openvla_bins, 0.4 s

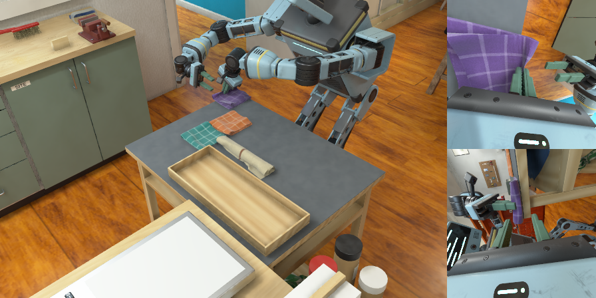R -59 -304 2050, 70 52 -48, -11 75 65, 42. L 8 -265 1979, -22 52 83, -61 -73 31, 3. Base. Camera 1890, -6 -79 -62

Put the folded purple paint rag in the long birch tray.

131 138 129 130 153 121 97 122 125 134 133 125 131 11 128 128 128
